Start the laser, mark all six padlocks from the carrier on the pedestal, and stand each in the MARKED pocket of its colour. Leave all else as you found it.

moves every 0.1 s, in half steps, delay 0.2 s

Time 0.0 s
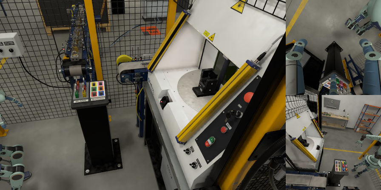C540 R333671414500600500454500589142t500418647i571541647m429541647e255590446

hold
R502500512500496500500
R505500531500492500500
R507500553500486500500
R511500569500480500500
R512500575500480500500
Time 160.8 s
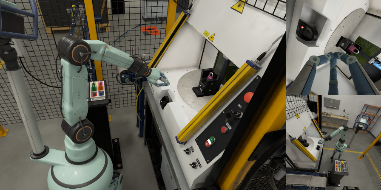C540 R536673479577562516561421513000t500493647i506504647m493504647e433588420

R468582490500500504500
R499576498
R525568505499500503500
R540556506
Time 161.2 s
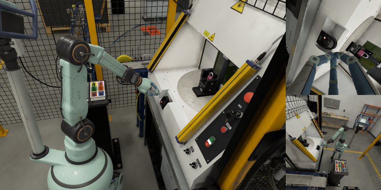C540 R527690476575564516563423513000t500493647i506504647m493504647e437589425

R541544505
R532532506
R525524505
R520518503
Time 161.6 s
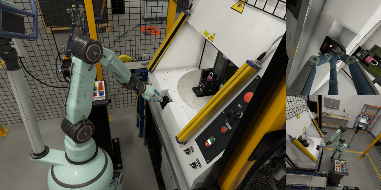C540 R535702478575565515563424513000t500493647i506504647m493504647e447594434

R515514503
R508508503t500516491i480488485m519489486
R505506502t500527481i468481469m532481470
R493494499t500532474i462477458m537478459
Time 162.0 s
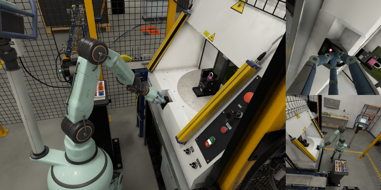C540 R538704478575564516563423513000t500493647i506504647m494504647e450596436

R479478495t500531475i463478459m537478460
R467458493501500497500i463478460m536478461
R460446492500500496500t500530476
R460438492500500496500
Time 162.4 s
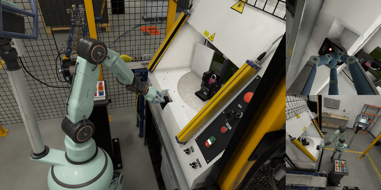C540 R535701478575564516563423513000t500496645i505504646m495504646e445593432

R463430495502500495500
R476424497501500493500
R492420502502500490500
R515422508502500490500t500527478i466479464m534480465
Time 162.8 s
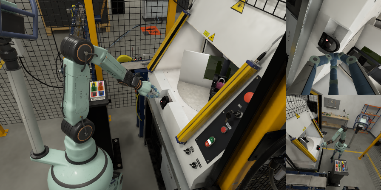C540 R527687476578561517559421512000t500496645i505504646m495504646e433588420

R533426512502500490500t500522484i471483473m529483474
R540436511503502489500t500516489i477487482m522487482
R538442512503502489500t500510493i485491489m515492489
R528458510501500493500t500503497i493496495m507497495
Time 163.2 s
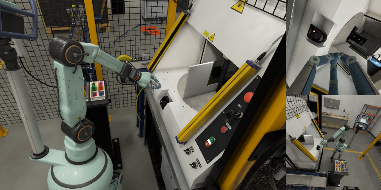C540 R531669478582554517553416511000t500495645i505504646m495504646e429587416

R519472506500500496500t500500499i498499498m502500498
R510484502501500497500t500500499i498499498
R503494501m502499499
hold
